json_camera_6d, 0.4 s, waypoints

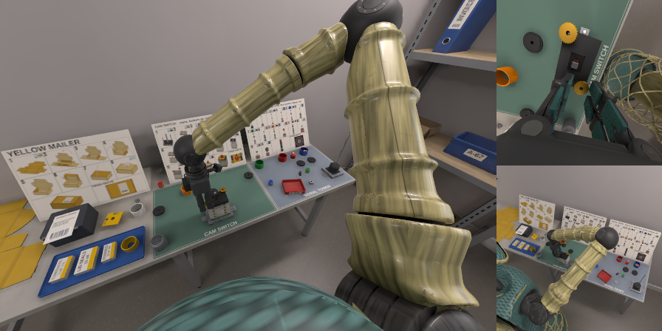R -157 133 606, 0 75 66, 40 60 -69, 31. Base. Camera 636, 0 -75 -66
{"arm": {"position": [-0.157, 0.133, 0.606], "rotation": [0.915, -0.268, 0.301, 0.403, 0.604, -0.688], "gripper": 0.031}, "base": [0.000, 0.000, 0.000]}

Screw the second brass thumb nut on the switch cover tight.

{"arm": {"position": [-0.151, 0.137, 0.601], "rotation": [0.285, -0.630, 0.723, 0.958, 0.187, -0.215], "gripper": 0.031}, "base": [0.000, 0.000, 0.000]}
